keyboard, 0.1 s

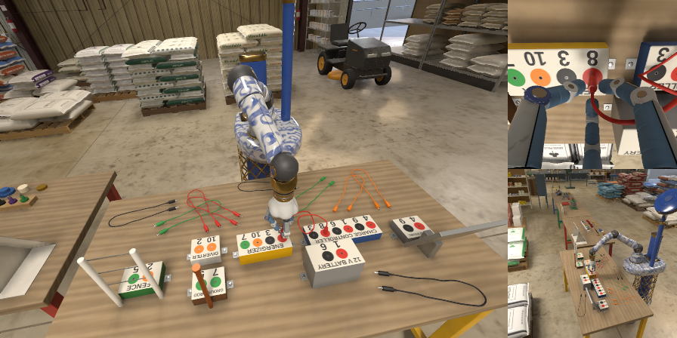R 59 609 484, 0 100 0, 93 0 -36, 20, tips 0 -18 146, 15 9 147, -16 9 147. Base. Camera 714, -3 60 80, 100 6 0

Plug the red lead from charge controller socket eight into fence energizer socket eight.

> x8 thumb 0 2 0 index -1 -1 0 middle 2 -1 0
